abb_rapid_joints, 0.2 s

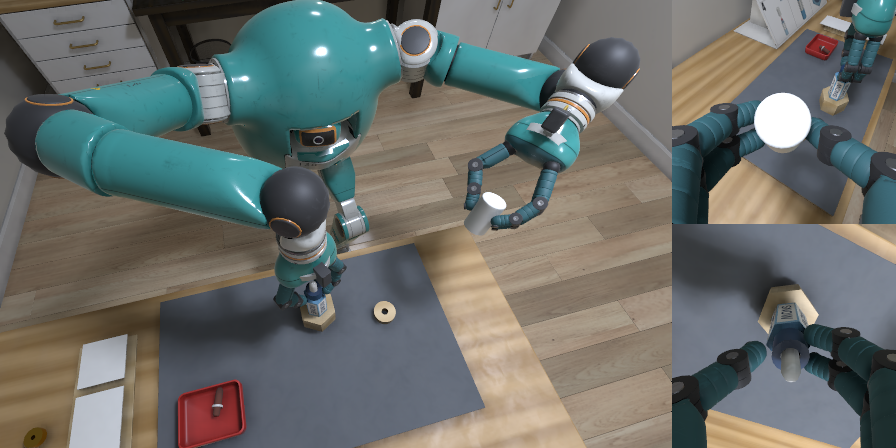R joints 146 65 -100 96 -62 86 126, 524 -153 969, 0 0 -100, -34 94 0, 26, tips 0 -21 145, 12 22 146, -12 21 146. L joints 91 69 -18 106 -76 70 -97, 551 102 1096, 35 -79 -51, -92 -40 0, 25, tips 0 22 145, 12 -20 146, -12 -21 146. Torso joints 348. Base. Camera 744 -187 1496, -52 18 -84, 35 94 -1
T_ROB_R: MoveAbsJ [146.4,65.4,-100.3,95.6,-62.4,86.2,126.3], vmax, fine, tool0;
T_ROB_R: g_MoveTo 26.0;
T_ROB_R: Set_thumb [0.0,-21.4,145.3];
T_ROB_R: Set_index [11.5,22.1,146.4];
T_ROB_R: Set_middle [-11.5,21.3,146.5];
T_ROB_L: MoveAbsJ [90.6,69.0,-18.0,106.4,-76.1,70.1,-97.3], vmax, fine, tool0;
T_ROB_L: g_MoveTo 24.9;
T_ROB_L: Set_thumb [0.0,21.6,144.8];
T_ROB_L: Set_index [11.5,-20.4,146.3];
T_ROB_L: Set_middle [-11.5,-20.6,146.4];
Set_torso [347.9];
Set_base [0.0,0.0,0.0];

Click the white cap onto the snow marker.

T_ROB_R: MoveAbsJ [144.5,65.4,-97.7,95.3,-63.5,87.4,99.8], vmax, fine, tool0;
T_ROB_R: g_MoveTo 27.2;
T_ROB_R: Set_thumb [0.0,-21.2,145.2];
T_ROB_R: Set_index [11.5,22.0,146.3];
T_ROB_R: Set_middle [-11.5,22.2,146.4];
T_ROB_L: g_MoveTo 10.0;
T_ROB_L: Set_thumb [0.0,-2.3,134.8];
T_ROB_L: Set_index [11.5,1.1,137.6];
T_ROB_L: Set_middle [-11.5,-1.9,139.7];
Set_base [-0.1,0.0,0.0];
